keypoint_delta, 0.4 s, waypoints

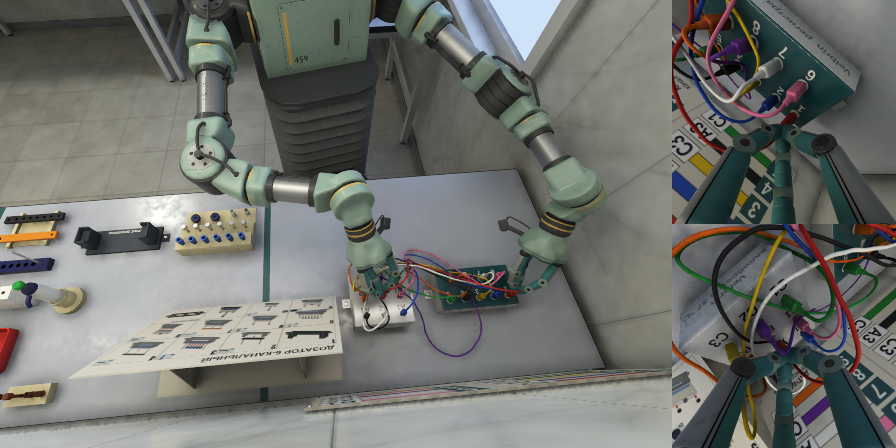R 97 660 175, 32 79 -52, 42 -61 -67, 0, tips 0 -3 146, 8 5 146, -8 5 146. L 420 687 187, -22 79 -57, 29 61 73, 0, tips 0 4 148, 5 -4 148, -5 -4 149. Base. Camera 777, 0 89 45, 100 0 0

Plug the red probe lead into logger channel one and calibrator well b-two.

R500505501499501500499501500t500505497i494495496m506496497 L500508501512525531489477471t500473482i468519472m532520471 B500500500
